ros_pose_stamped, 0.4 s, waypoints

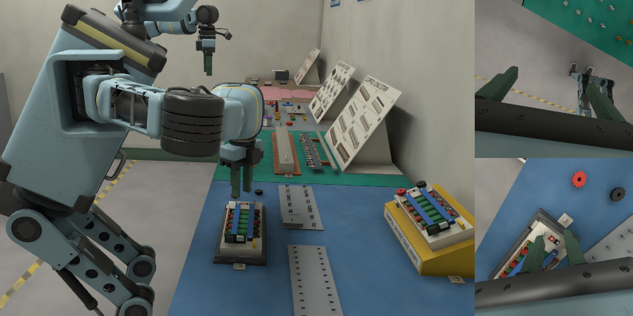R 383 -255 863, 1 0 -100, 77 64 0, 32. L 365 446 1071, 0 0 -100, 0 -100 0, 110. Base. Camera 220 -1155 1257, 16 93 -32, 99 -16 2
right_pose: {position: {x: 0.3830, y: -0.2549, z: 0.8626}, orientation: {x: 0.422, y: 0.906, z: 0.001, w: 0.002}}
right_gripper: {position: 0.0316}
left_pose: {position: {x: 0.3648, y: 0.4461, z: 1.0714}, orientation: {x: -1.000, y: 0.000, z: 0.001, w: 0.001}}
left_gripper: {position: 0.1100}
base: {forward: 0.0000, left: 0.0000, turn_left: 0.000}

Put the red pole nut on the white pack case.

right_pose: {position: {x: 0.3804, y: -0.1714, z: 0.8366}, orientation: {x: 0.117, y: 0.993, z: 0.007, w: -0.001}}
left_pose: {position: {x: 0.3655, y: 0.4460, z: 1.0717}, orientation: {x: -1.000, y: 0.000, z: 0.000, w: 0.000}}
base: {forward: 0.0000, left: 0.0002, turn_left: 0.000}
